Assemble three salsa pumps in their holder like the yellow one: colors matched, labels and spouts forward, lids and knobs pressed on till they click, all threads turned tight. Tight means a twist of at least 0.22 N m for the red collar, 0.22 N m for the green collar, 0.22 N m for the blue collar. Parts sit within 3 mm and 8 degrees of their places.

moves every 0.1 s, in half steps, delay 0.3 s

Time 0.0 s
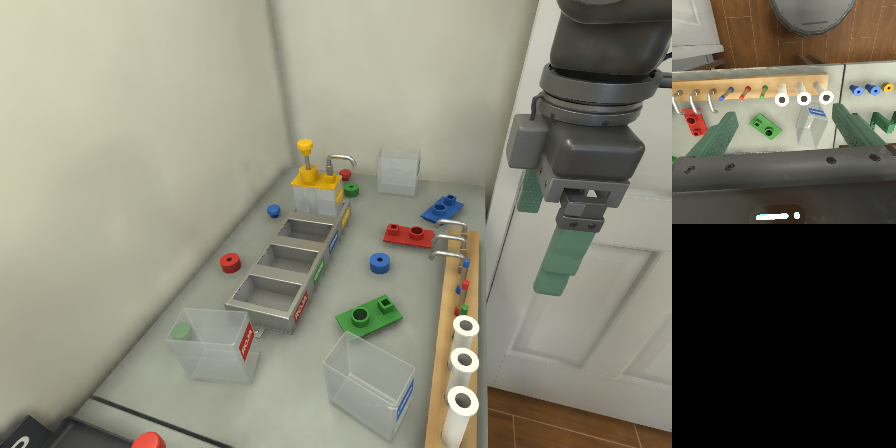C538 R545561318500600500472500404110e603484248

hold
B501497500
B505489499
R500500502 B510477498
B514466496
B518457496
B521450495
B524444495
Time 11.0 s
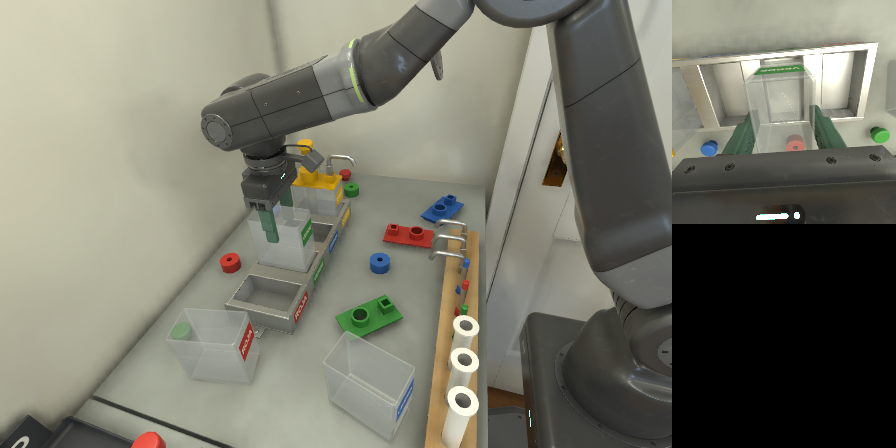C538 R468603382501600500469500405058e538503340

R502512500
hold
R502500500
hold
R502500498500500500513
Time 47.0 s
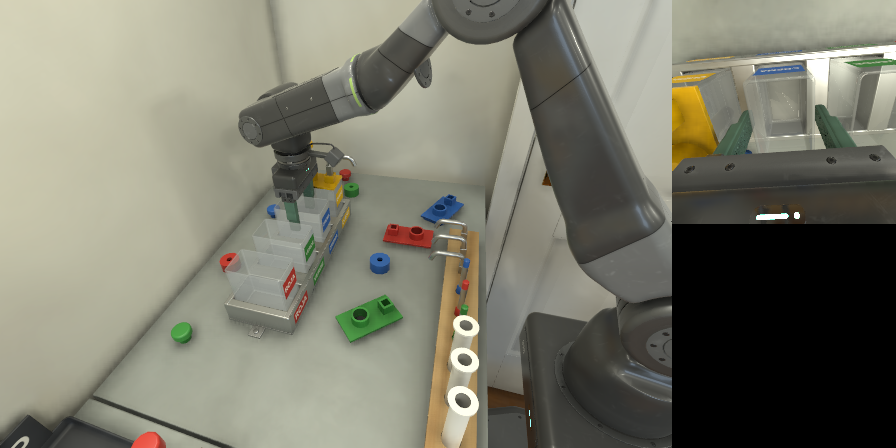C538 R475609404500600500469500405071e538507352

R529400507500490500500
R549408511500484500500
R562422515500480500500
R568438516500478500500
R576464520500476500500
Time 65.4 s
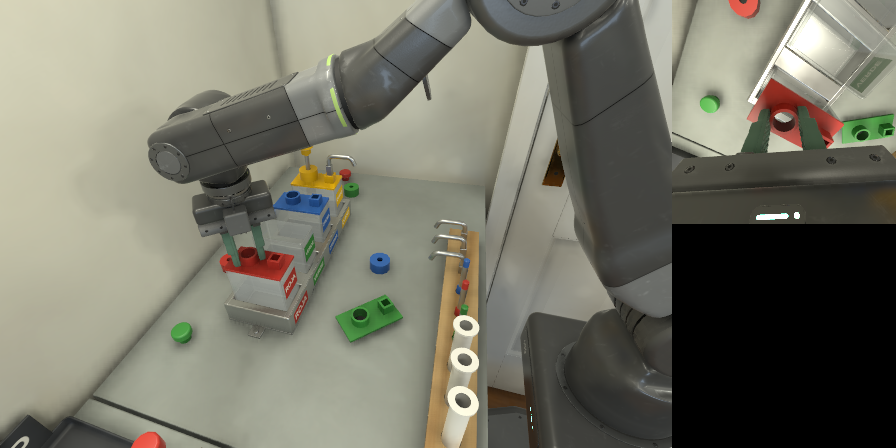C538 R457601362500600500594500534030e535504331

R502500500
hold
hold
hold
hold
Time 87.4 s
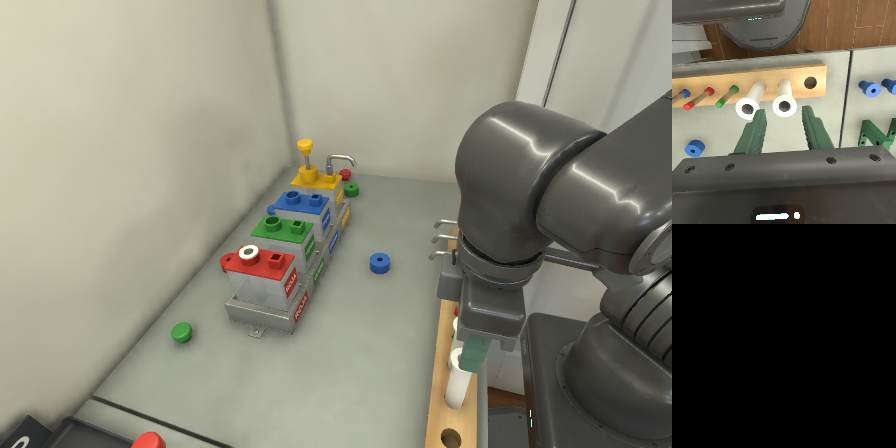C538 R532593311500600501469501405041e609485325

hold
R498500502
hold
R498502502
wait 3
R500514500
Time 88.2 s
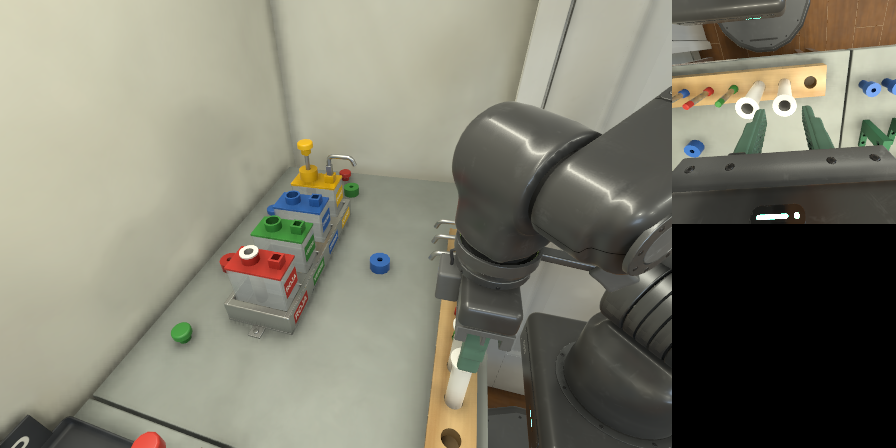C538 R532593311500600501469501405041e608485325

R500530498498500500500
R500532498
R500526500
hold
hold
R500500500
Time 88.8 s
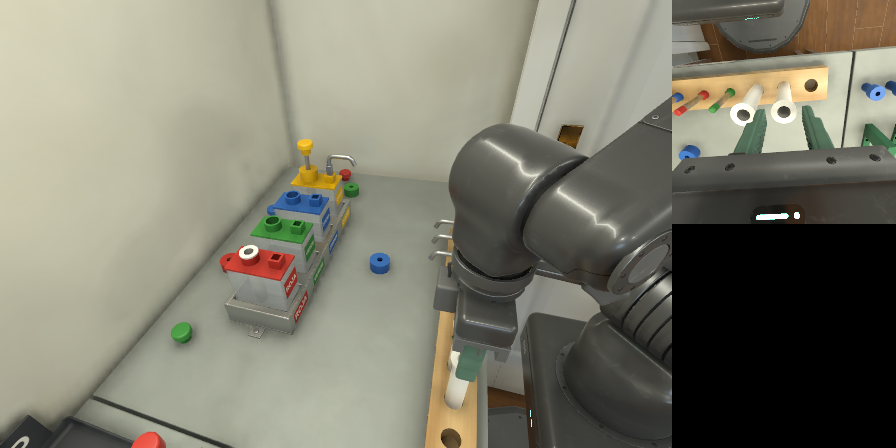C538 R532598311500600500469500405041e604484323

hold
R500500500500500500486
hold
hold
hold
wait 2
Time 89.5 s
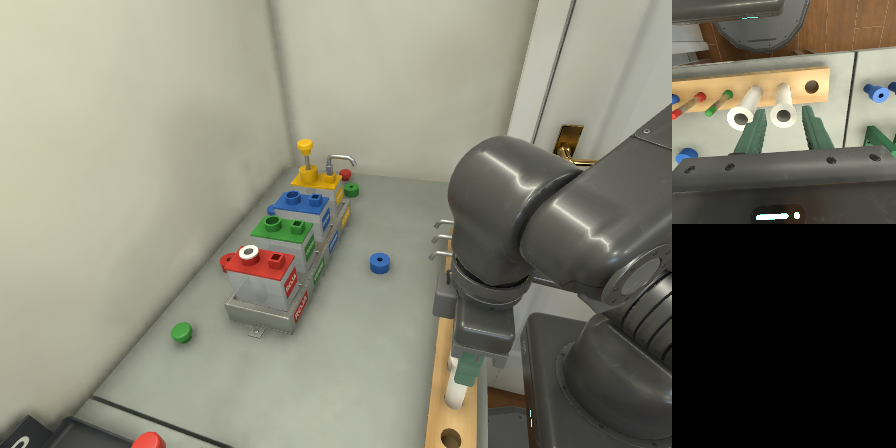C538 R532599311500600500469500405037e604484323

R500496502
R500478502500500500494
R500452502
R500424502
R493404507
R475408526
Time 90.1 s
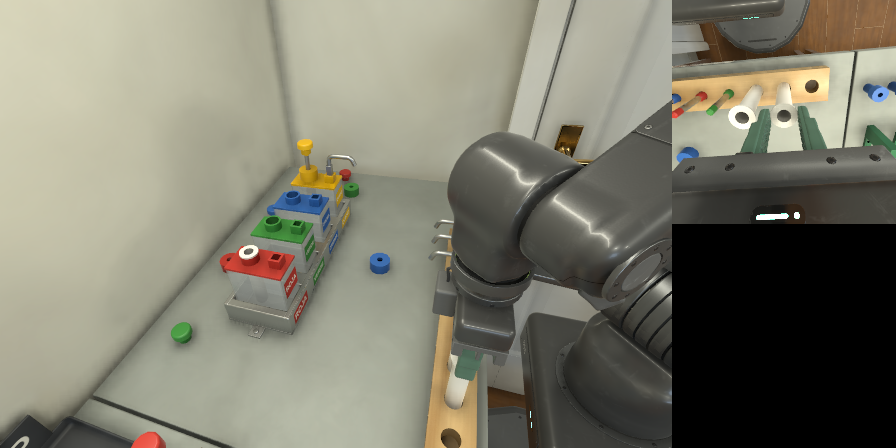C538 R532596311500600500469500405031e608484324

R455424547
R438448564
R428466574
R425474578
R425476578
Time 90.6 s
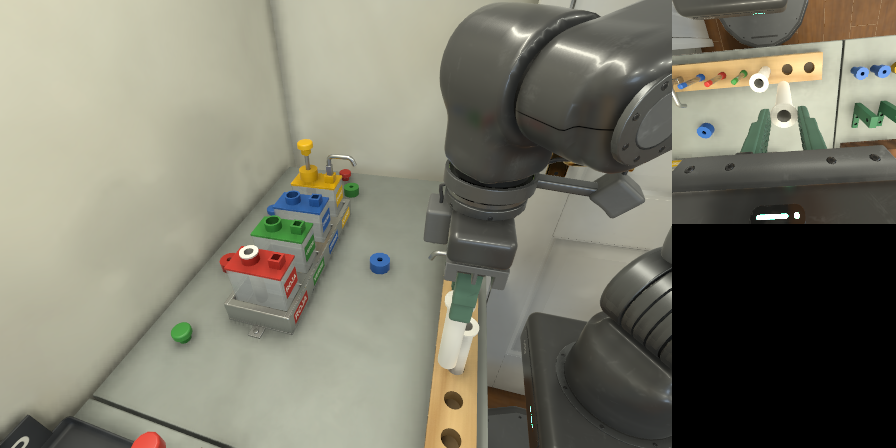C538 R525574318500600499469499405031e611485323

R427476578
R427476578
R425476578
R425476578
R427476578
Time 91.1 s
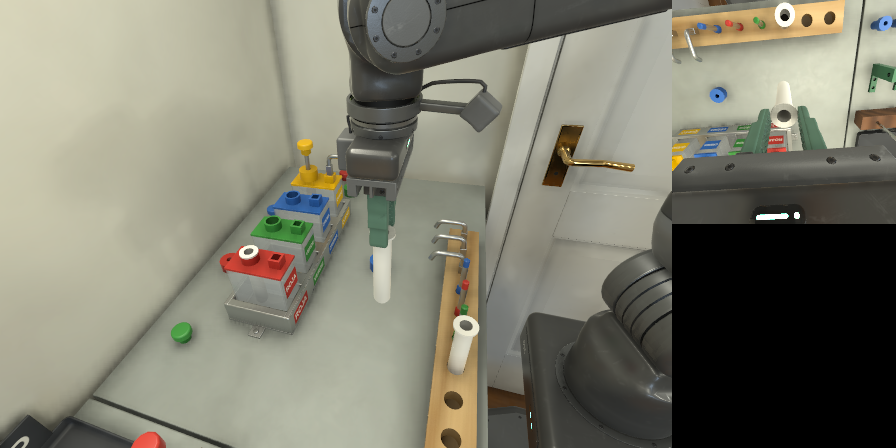C538 R504566341500600499469499405031e591484320

R429474577
R429474577
R427474576
R427474576
R430478575
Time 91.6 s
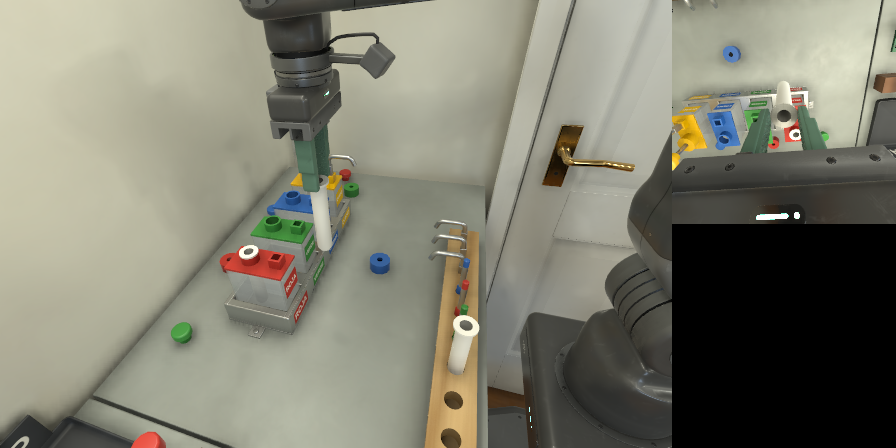C538 R486560360500600499469499405031e568488327

R437498570
R445520559
R467534537
R487538514
R500524502
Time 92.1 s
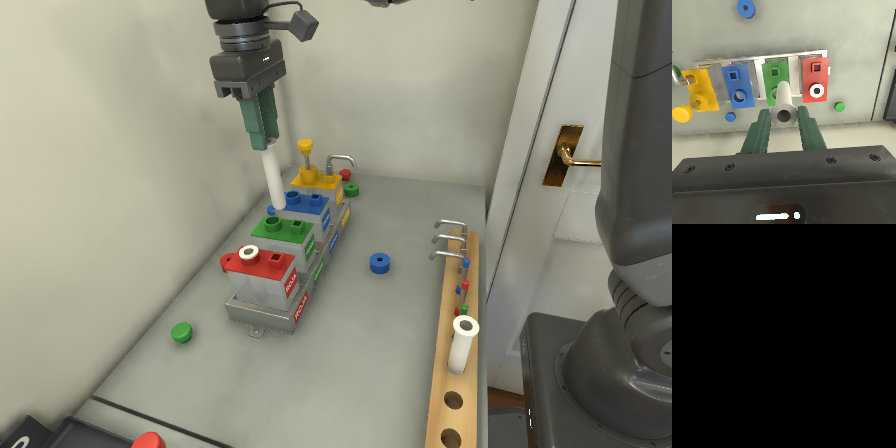C538 R467557380500600499469500405031e547498337

hold
R502500498
hold
R502500498
R502512498
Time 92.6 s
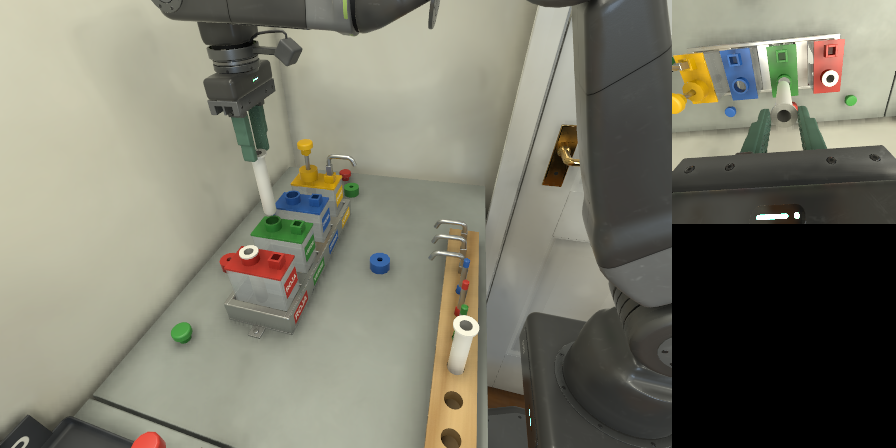C538 R464563384500600500469500405031e545499338

R503526496
R503532496
R502534498
R504546499
R502562498
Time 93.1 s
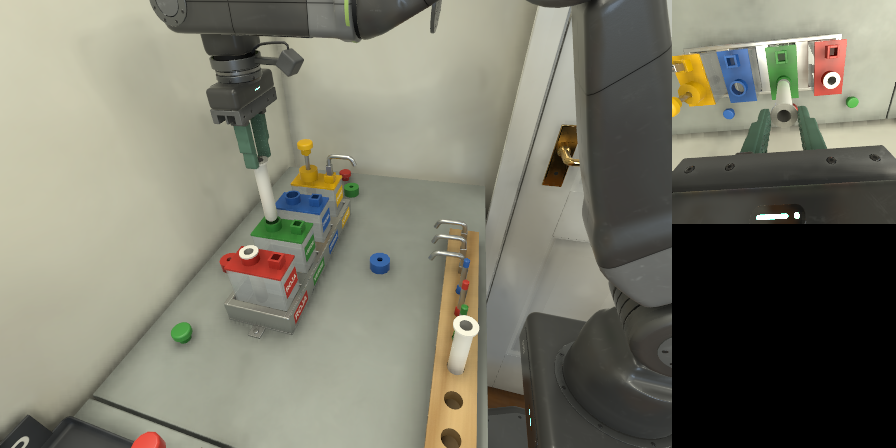C538 R464568383500600500469500405031e544499338

R502570498
R502570500
R502568500
R502564498
R502548498
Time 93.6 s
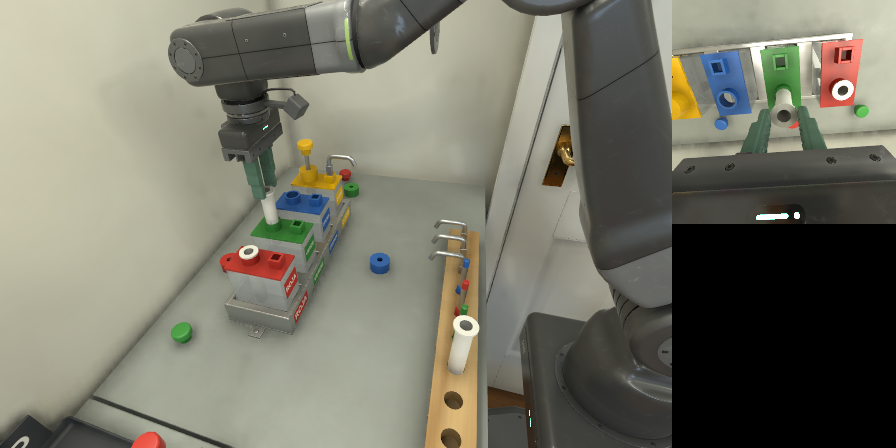C538 R464585384500600500469500405031e542501339

R502532498
R502514498
hold
hold
hold
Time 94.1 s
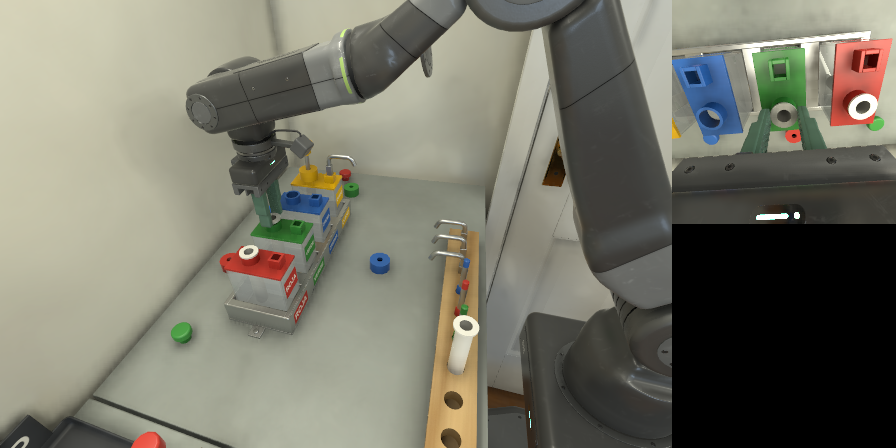C538 R464596383500600500469500405031e539503340

R502498500
R504498501
hold
hold
R502498498
hold
hold
R502498498500500502510
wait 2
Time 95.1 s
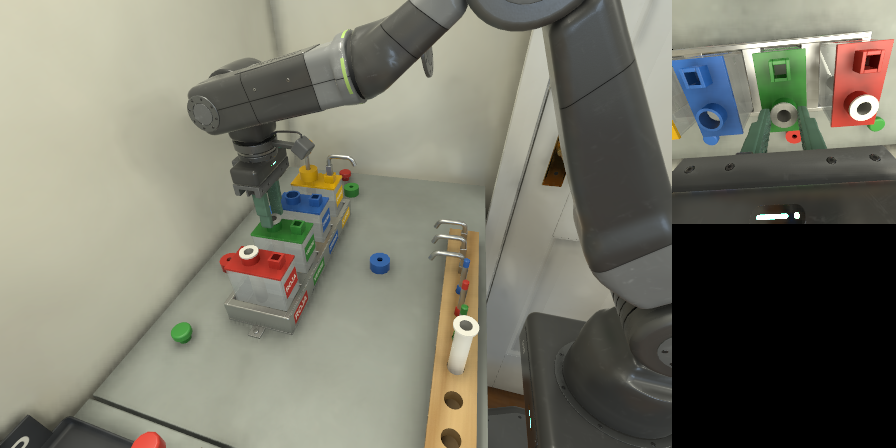C538 R464596384500600500469500405031e539503340

hold
hold
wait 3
R507478497
R514458488
R538452470
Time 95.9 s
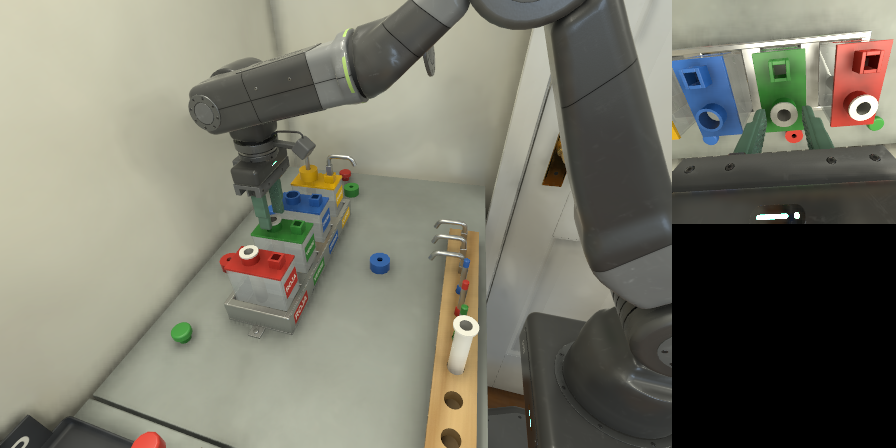C538 R464596383499600500469499405041e539503340

R560460450
R577476437
R581492433500500498500
R582500431
R582502431
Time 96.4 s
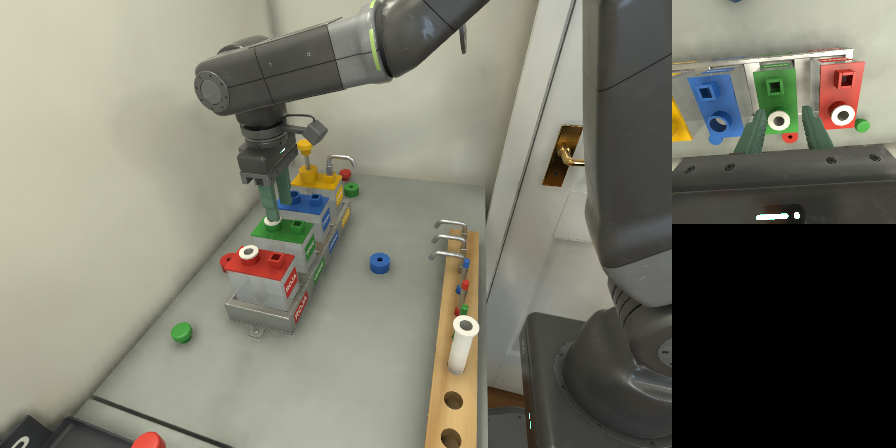C538 R476587374499600500469499405041e553494334

R583500432
R585500432
R583500432
R583500432
R581500433
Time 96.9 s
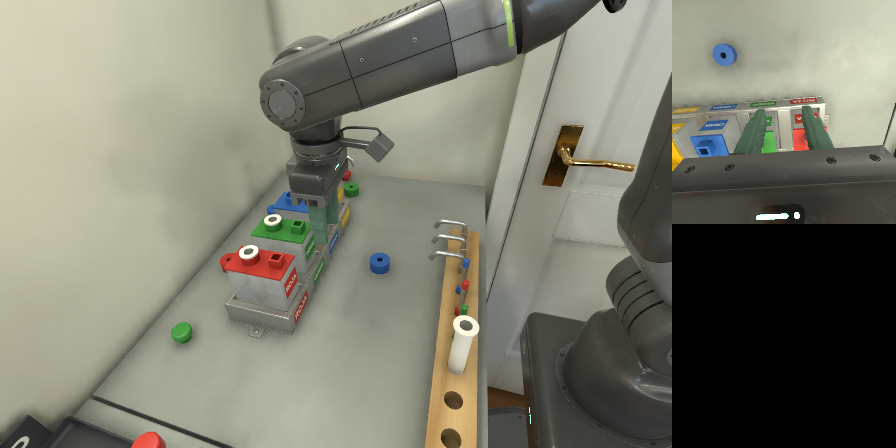C538 R497587356499600500469500405041e574486324

R583502434
R583502432
R582502431500500498500
R579504435
R574510440
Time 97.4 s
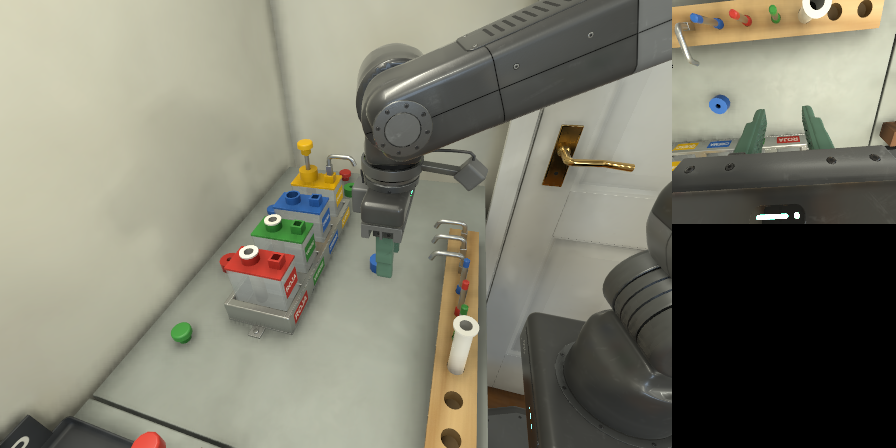C538 R517588339499600500469500405041e599484320

R555518455
R531526473
R512518488
R503506496
hold
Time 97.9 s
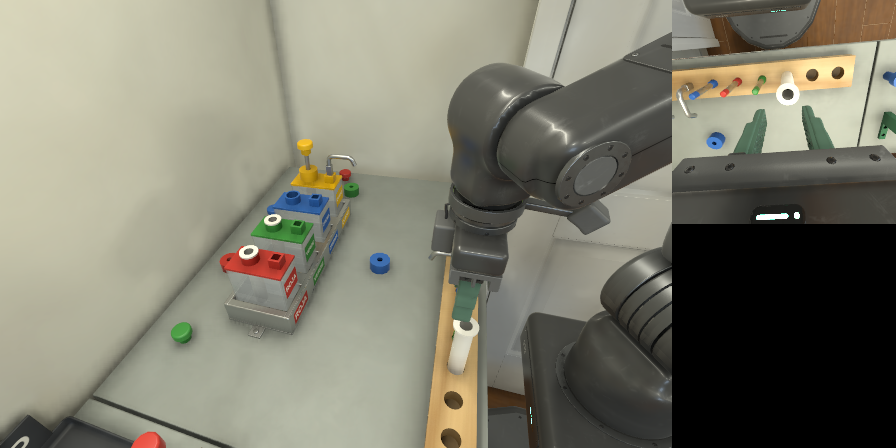C538 R535591324500600501469501405041e615485324

hold
hold
hold
R496502499
hold
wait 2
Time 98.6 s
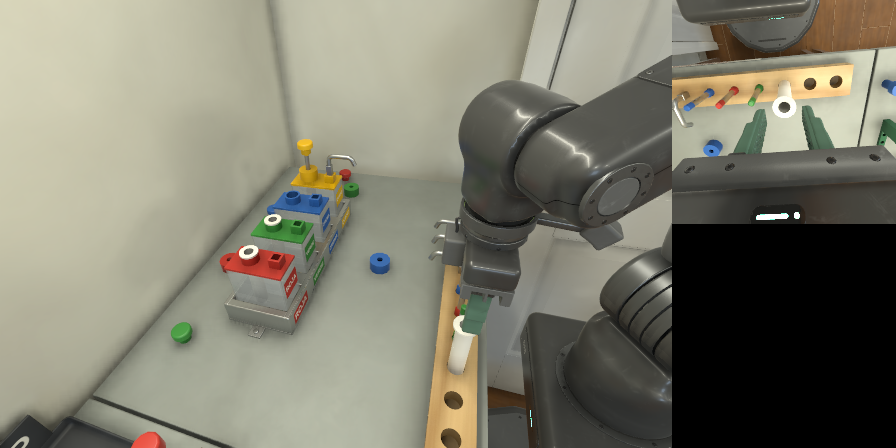C538 R536593323500600500469501405041e614485324

R500516502
R500530502
R500532502
R498526502
R500516502
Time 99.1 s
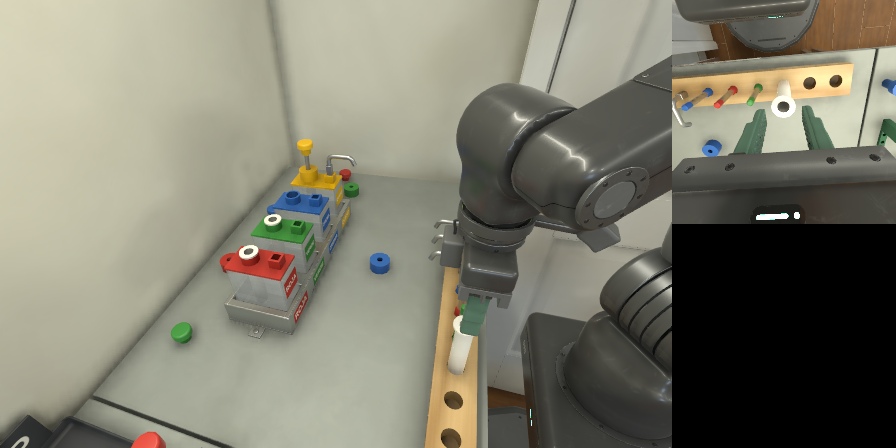C538 R536596323500600500469501405041e611485323

R500504500
hold
hold
R500500500500500502486
hold
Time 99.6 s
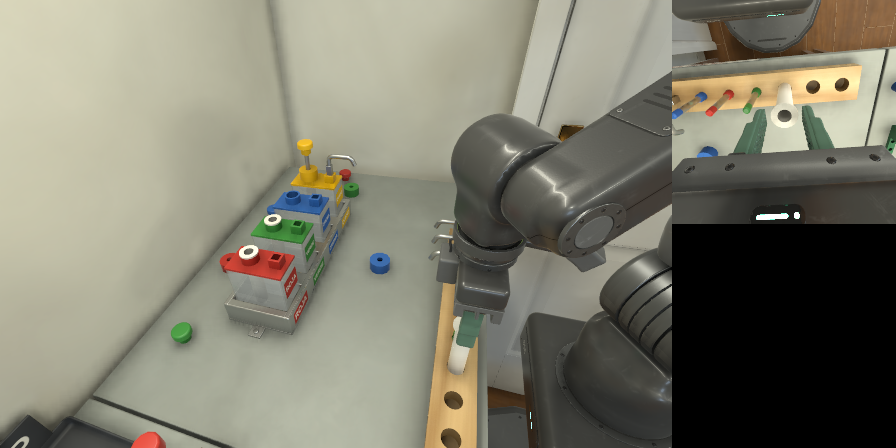C538 R536600323500600500469501405041e609484323

hold
hold
hold
hold
R500496500
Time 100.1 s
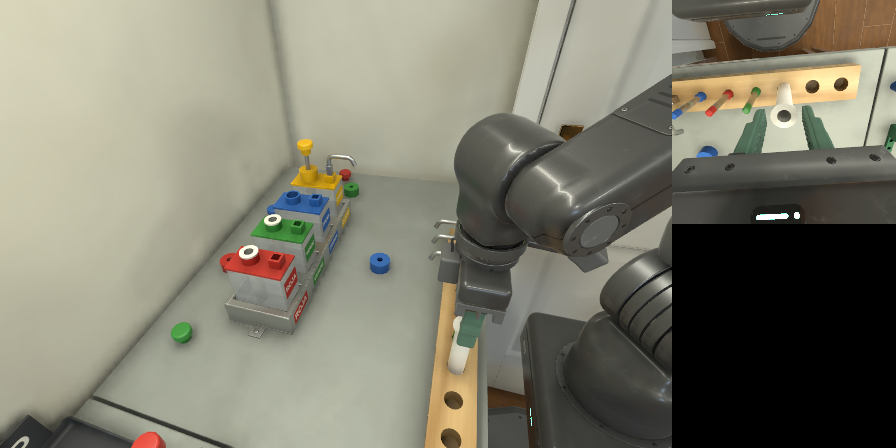C538 R536600323499600500469500405035e609485323

R500478500500500500494
R498454502
R498426502
R497408506
R484406521
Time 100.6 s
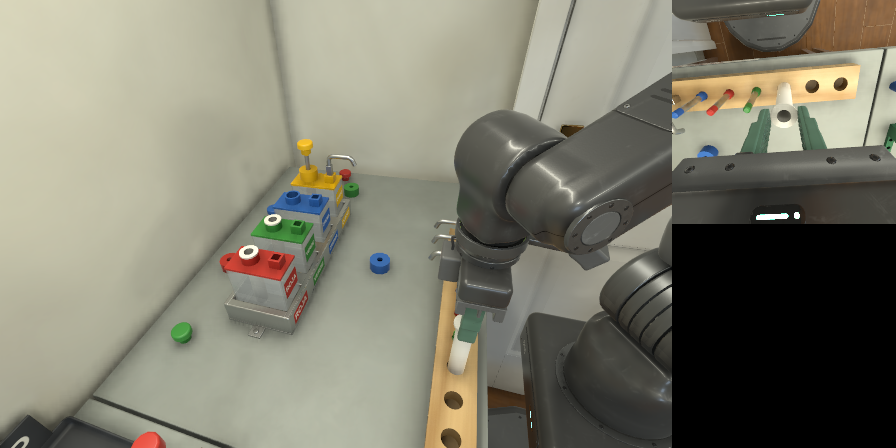C538 R536595323499600500469500405031e613485324

R466418541
R449442560
R438464574
R434474582
R434478584
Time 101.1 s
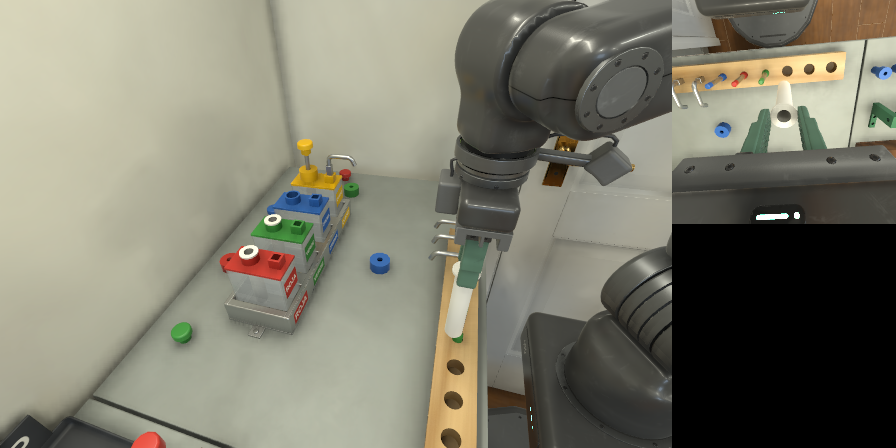C538 R531574329499600500469500405031e617486322

R434478582
R434478582
R434478582
R434478582500500500500
R435476580
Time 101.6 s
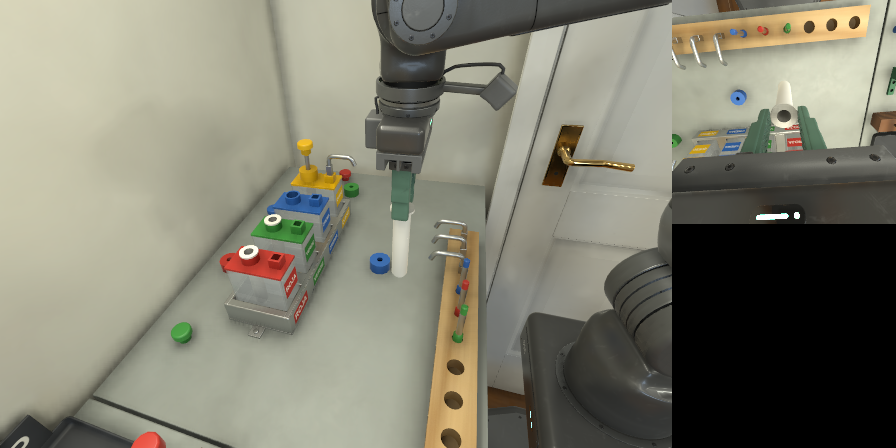C538 R514567351500600500469500405031e595484320

R437476580
R437476580
R437476580
R437476580
R437476580
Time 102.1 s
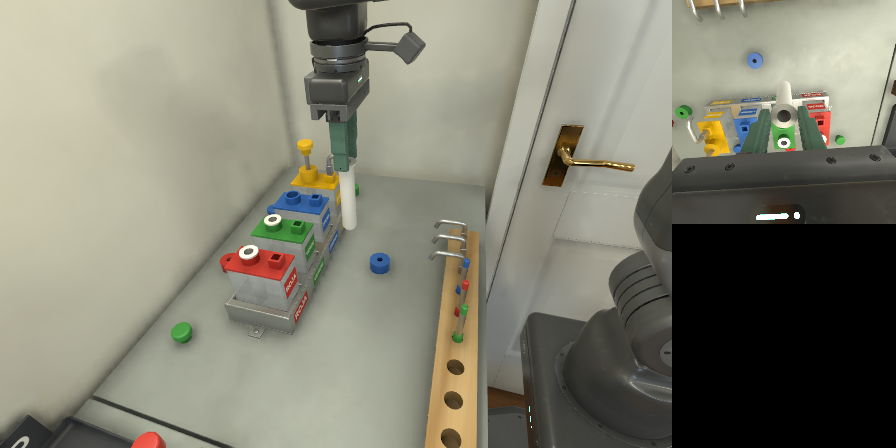C538 R495560375500600499469499405031e573487329

R437478580
R439482578
R447506568
R457532555
R476544532
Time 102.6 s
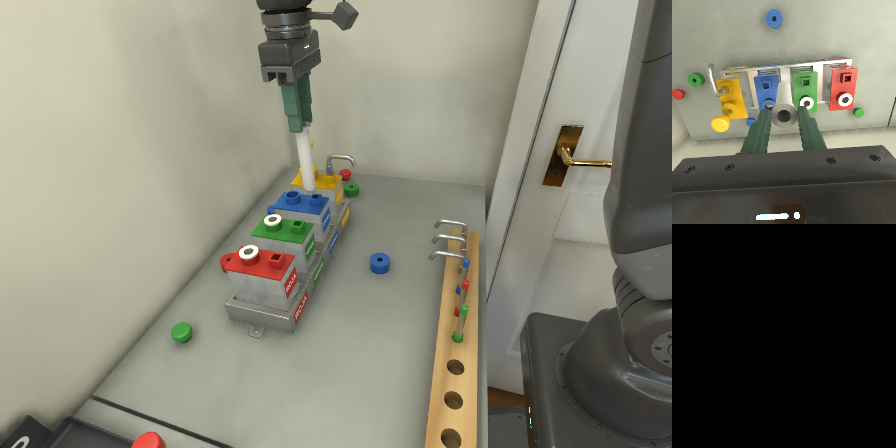C538 R479555395500600499469499405031e552496342

R490540510
R500524498
hold
hold
hold
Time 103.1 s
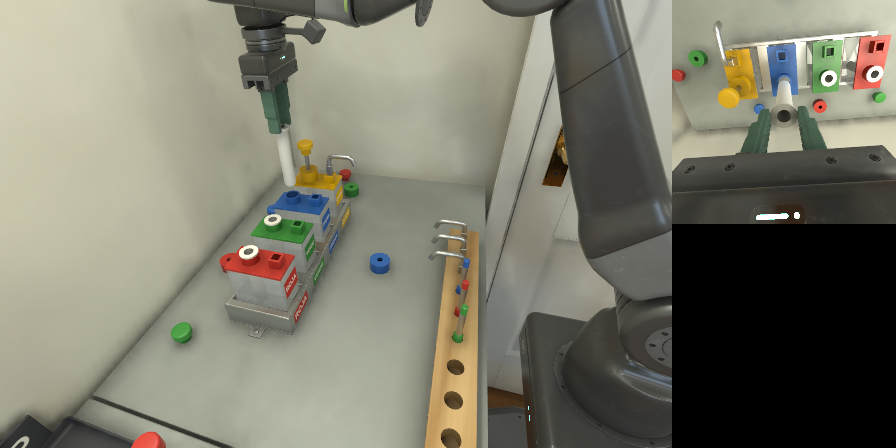C538 R471563405500600500469500405031e544502348

hold
hold
R503496496
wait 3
R505514497
R505528497502500498500
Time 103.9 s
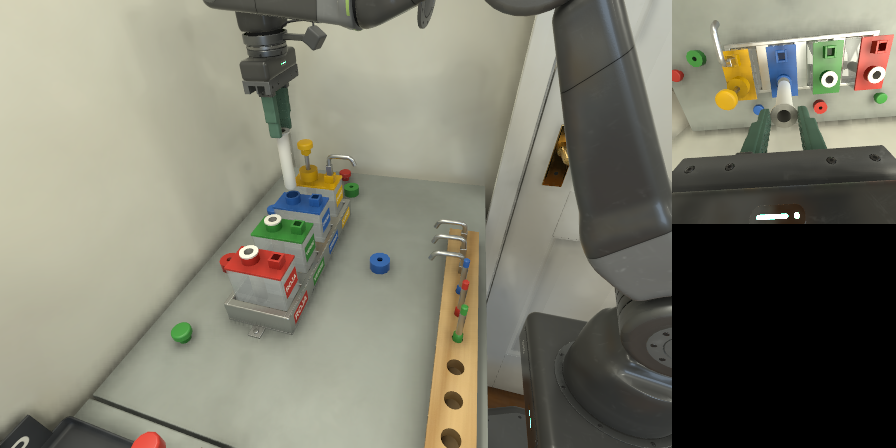C538 R471563405500600500469500405031e544502348

R502532498
R500534498
R502546498
R502562498
R502570498
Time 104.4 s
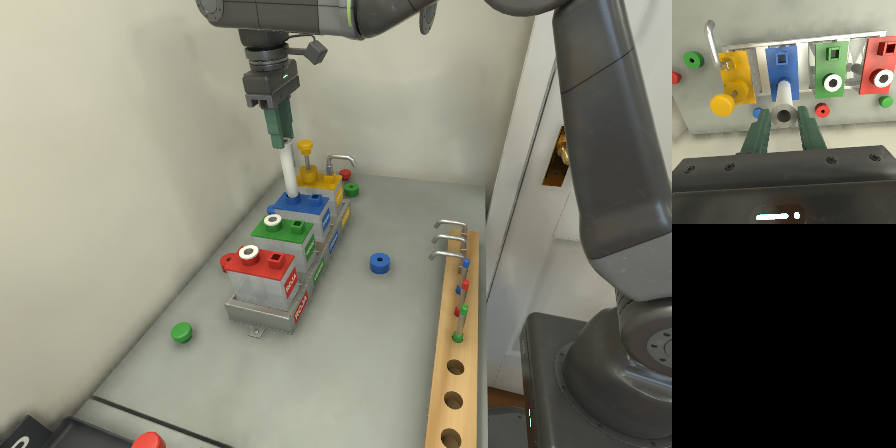C538 R471571405500600501469501405031e544502348

R502570498
R502568498
R502564498
R502550498
R502532498
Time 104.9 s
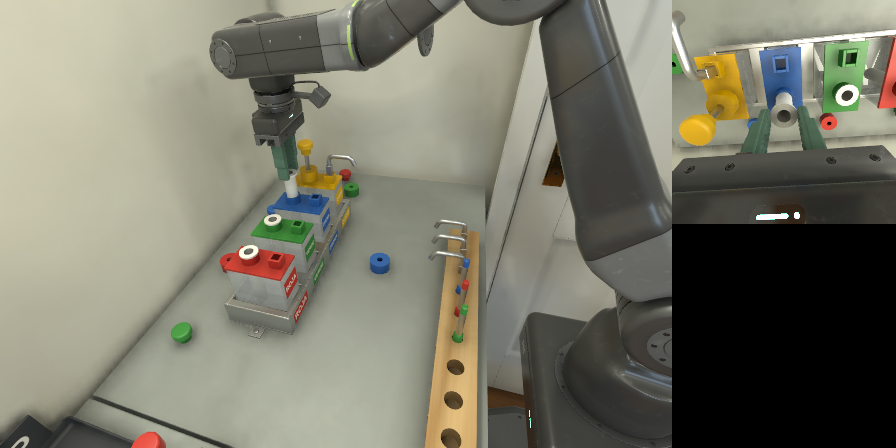C538 R471590405501600501469501405031e541504349

R502514498
hold
hold
R502498498500500500510
hold
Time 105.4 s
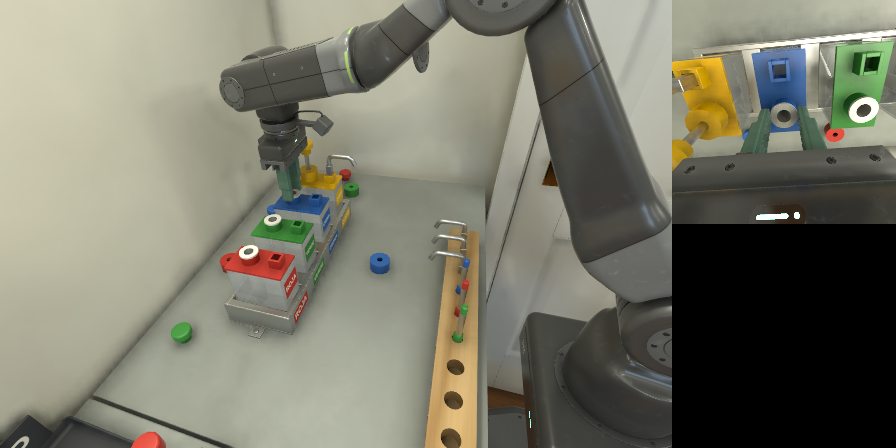C538 R472597405500600501469501405031e539506350

hold
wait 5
R505478497
R512458492500500500487
R534448480
R557456464
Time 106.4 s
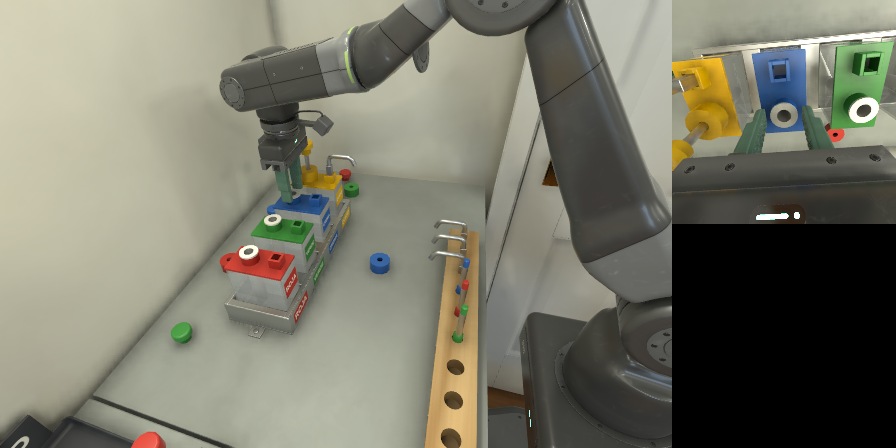C538 R472595405501600501469501405041e540505350

R578474453
R587496449
R589506447
R589508445
R591508445
